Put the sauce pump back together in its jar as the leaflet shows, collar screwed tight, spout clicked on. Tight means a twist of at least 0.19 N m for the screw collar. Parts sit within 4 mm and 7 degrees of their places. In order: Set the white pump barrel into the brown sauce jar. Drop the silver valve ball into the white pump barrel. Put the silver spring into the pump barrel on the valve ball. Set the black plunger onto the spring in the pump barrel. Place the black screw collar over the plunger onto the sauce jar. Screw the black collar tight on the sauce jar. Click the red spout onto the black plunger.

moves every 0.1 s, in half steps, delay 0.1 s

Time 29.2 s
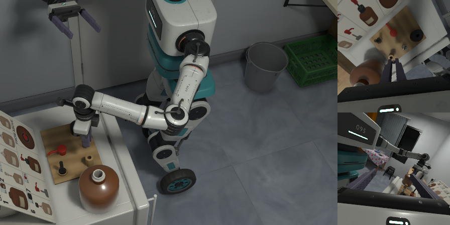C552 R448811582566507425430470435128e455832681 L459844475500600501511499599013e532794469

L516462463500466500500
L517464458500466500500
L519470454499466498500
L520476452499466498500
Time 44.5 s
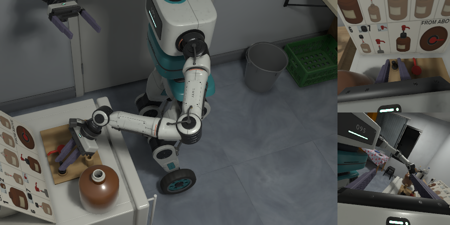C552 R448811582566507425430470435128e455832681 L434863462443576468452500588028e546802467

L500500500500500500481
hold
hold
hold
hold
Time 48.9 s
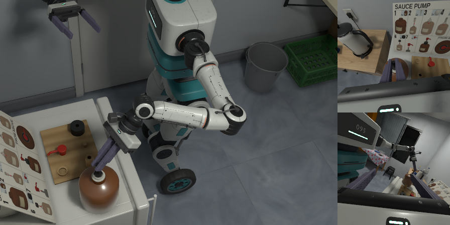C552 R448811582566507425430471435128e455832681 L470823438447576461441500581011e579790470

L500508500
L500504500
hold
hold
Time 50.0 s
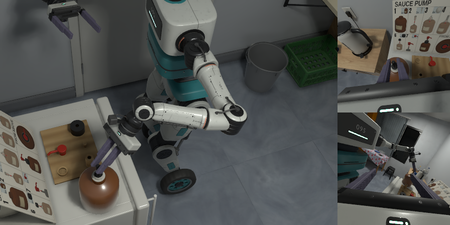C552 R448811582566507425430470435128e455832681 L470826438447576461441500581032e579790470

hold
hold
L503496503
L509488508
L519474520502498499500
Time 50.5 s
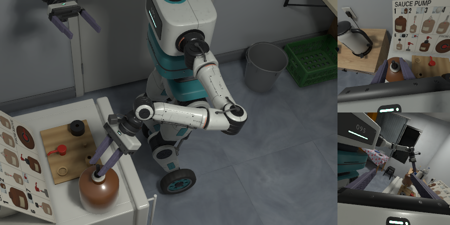C552 R448811582566507425430471435128e455832681 L471825438447576461441500581042e579790471

L528460537505496496500
L529458554509492492500
L524468571512488490500
L509488580515486487500
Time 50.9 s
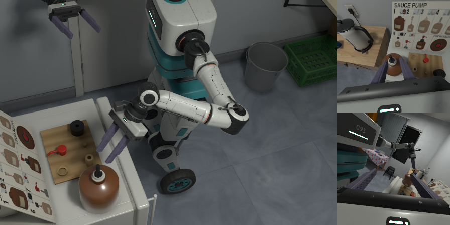C552 R448811582566507425430470435128e455832681 L477817448452579462437499578042e580789471

L493512586517486486500
L478532583517486486540
Re501500502 L467548579517484486500e416500486
L462556573517484486500
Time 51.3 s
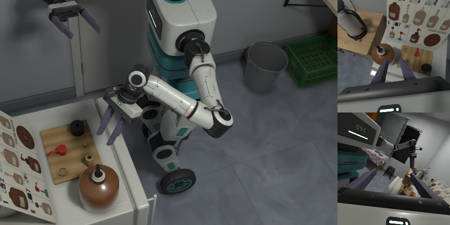C552 R448811582566507425430470435128e455832681 L474821466464587468429496570042e567791467

L456558567518484488500
L457566564520484486500
L454566561518486488500
L454566561517486486500
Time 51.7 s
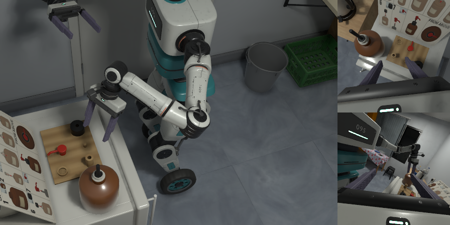C552 R448811582566507425430471435128e455832681 L465834480477594476420495560082e548792466

L454564561517484486500
L453564559517484489500
L453564559517486489500
L454560561517486489500
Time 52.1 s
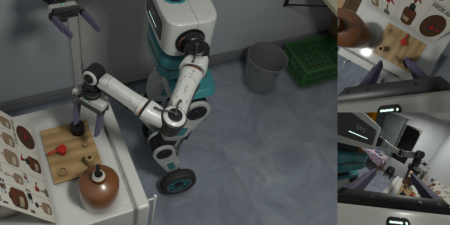C552 R448811582566507425430471435128e455832681 L455848494489598487413497550082e530796470

L457556564517486489500
L463548559514488491500
L471536547509490492500
L481522531506492495500
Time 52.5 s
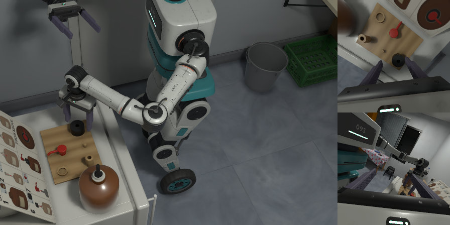C552 R448811582566507425430471435128e455832681 L446860507498600497409500540082e516802477

L491512518506496498500
L496504508
L498500501
hold
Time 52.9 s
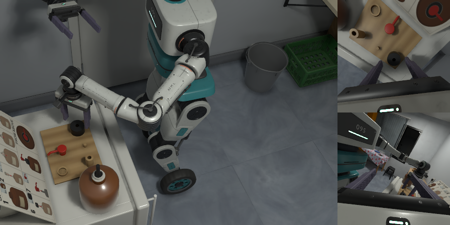C552 R448811582566507425430470435128e455832681 L444862510500600500407500538082e512804480

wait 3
L500506500500500500494
L500516500
L501528502
L501534502
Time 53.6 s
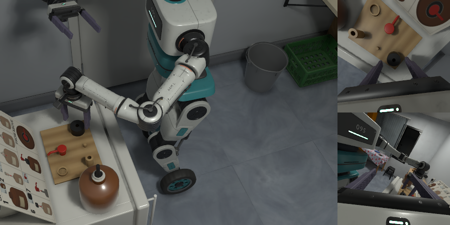C552 R448811582566507425430470435128e455832681 L444864510500600500407500538082e512804480

L500536500
L500532500e498504501
L498524501
L500516500
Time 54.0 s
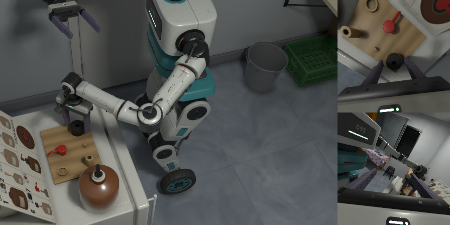C552 R448811582566507425430471435128e455832681 L444871510501600500407500538076e512807480

L500510500
hold
hold
L501500502500500500475
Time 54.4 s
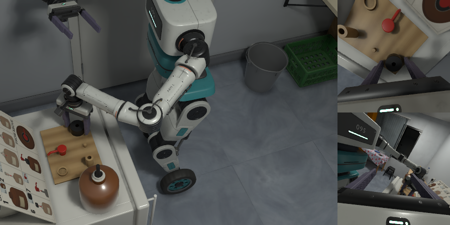C552 R448811582566507425430470435128e455832681 L444873510500600500407500538076e513807480

hold
hold
hold
hold
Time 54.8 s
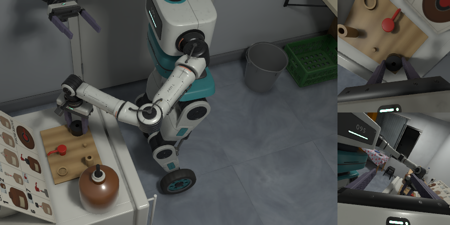C552 R448811582566507425430470435128e455832681 L444874510500600500407500538057e513807480

hold
L500500500500500500493
L500500500500500500504
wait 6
L500492497
L502480493500498500500
L510462481500492500500
L520448468500484500500
L531438449500476500500
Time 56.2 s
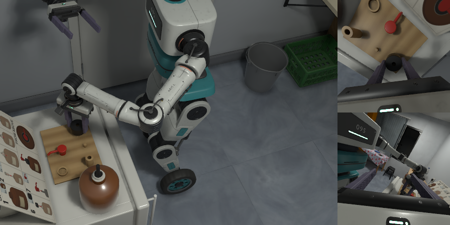C552 R448811582566507425430471435128e455832681 L445869508500600500406500535057e514806479

L536436437500472500500
L539436431500468500500
L542436432500468497500
L541434430499468498500
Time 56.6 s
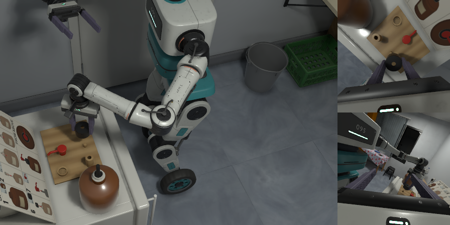C552 R448811582566507425430470435128e455832681 L453855496499600500401499515057e524800473

L539434431499466498500
L541434433499466498500
L541434433500468500500
Re501500502 L541434430500468500500e535468492
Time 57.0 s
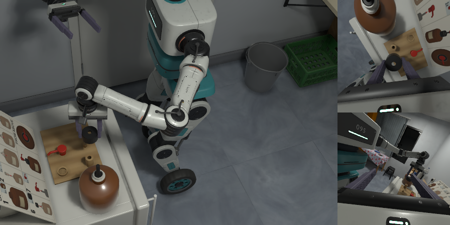C552 R448811582566507425430471435128e455832681 L461841481500600500401500490057e533795469

L541436430499466498500e529462494
L541436430499466498500e530464496
L541438430500468500500e529468497
L541446430500470500500e523464499
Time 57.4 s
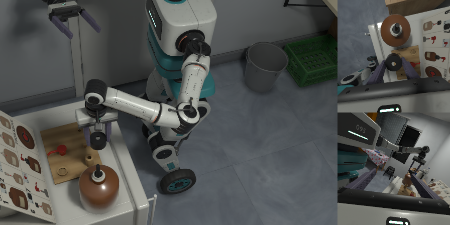C552 R448811582566507425430471435128e455832681 L471826465500600500406500465057e540787468

L539454431499470498500e518470500
L531466443499476498500e514476501
L522480461499484498500e515478503
L512492477497492500500e508490501
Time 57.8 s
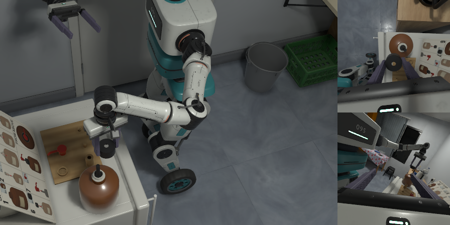C552 R448811582566507425430470435128e455831681 L479816451500600501416501446057e545781468

L505496491
hold
hold
hold
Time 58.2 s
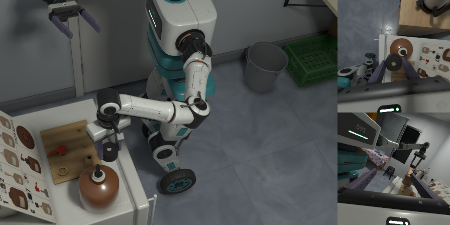C552 R448811582566507425430470435128e455832681 L481815448500600500418500443057e546780468

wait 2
L494500492
L486500486500498500500
L474502475
L466504465500500500500
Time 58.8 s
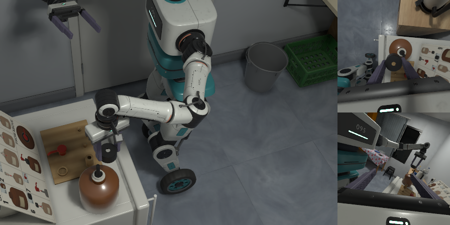C552 R448811582566507425430470435128e455832681 L479815447500600500418500443057e544779468

L469516466
L476528473
L486538483
L494542492
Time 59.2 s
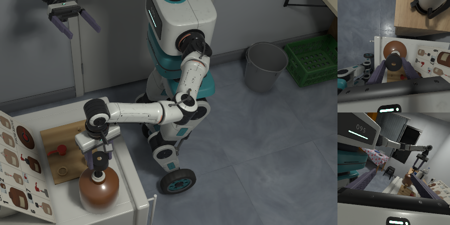C552 R448811582566507425430471435128e455832681 L473819440501600501418501443057e536778470

L499538498
L500532500
L500532500
L501536502
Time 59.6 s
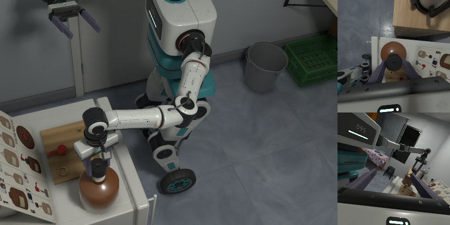C552 R448811582566507425430470435128e455832681 L472827439500600500418500443057e537781469

L501540502501500502500
L500538500
L500530500
L498520501
